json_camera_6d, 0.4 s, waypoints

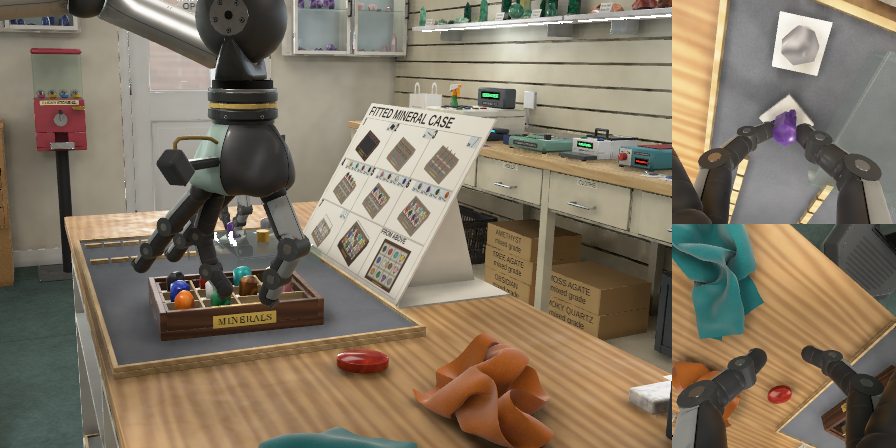R -82 54 688, -1 98 21, -88 -11 47, 31, tips 0 -25 145, 23 103 129, 0 24 146, -23 103 129. L -195 -1 1428, -6 96 28, 59 26 -77, 16, tips 0 19 145, 23 -103 129, 0 -15 147, -23 -103 129. Base. Camera 345, 1 -98 -21
{"right": {"position": [-0.082, 0.054, 0.688], "rotation": [-0.479, 0.178, -0.859, -0.878, -0.108, 0.467], "gripper": 0.031, "thumb": [0.000, -0.025, 0.145], "index": [0.023, 0.103, 0.129], "middle": [0.000, 0.024, 0.146], "ring": [-0.023, 0.103, 0.129]}, "left": {"position": [-0.195, -0.001, 1.428], "rotation": [0.808, -0.115, 0.577, 0.585, 0.258, -0.768], "gripper": 0.016, "thumb": [0.000, 0.019, 0.145], "index": [0.023, -0.103, 0.129], "middle": [0.000, -0.015, 0.147], "ring": [-0.023, -0.103, 0.129]}, "base": [0.000, 0.000, 0.000]}

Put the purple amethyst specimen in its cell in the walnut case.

{"right": {"position": [-0.082, 0.054, 0.688], "rotation": [-0.479, 0.178, -0.859, -0.878, -0.108, 0.467], "gripper": 0.032, "thumb": [0.000, -0.026, 0.145], "index": [0.023, 0.103, 0.129], "middle": [0.000, 0.025, 0.147], "ring": [-0.023, 0.103, 0.129]}, "left": {"position": [-0.192, -0.035, 1.404], "rotation": [0.764, -0.126, 0.633, 0.642, 0.249, -0.725], "gripper": 0.001, "thumb": [0.000, 0.011, 0.143], "index": [0.023, -0.102, 0.129], "middle": [0.000, 0.000, 0.141], "ring": [-0.023, -0.103, 0.129]}, "base": [0.000, 0.000, 0.000]}
